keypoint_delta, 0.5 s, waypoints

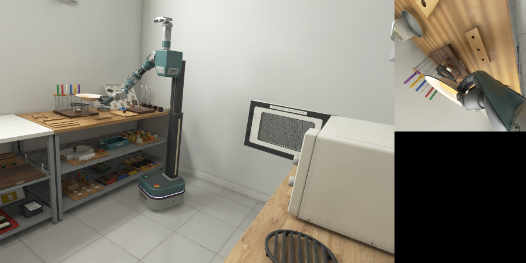R -838 357 2222, -95 -28 14, -27 96 9, 3, tips 15 51 121, 21 68 124, 4 70 125, -13 65 121, -27 66 109. Base. Camera 1368, 3 26 97, 100 -10 0

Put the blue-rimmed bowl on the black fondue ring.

R404533530506503531509495532t504530478i499483495m500489498r500499500l500501500 B500500500
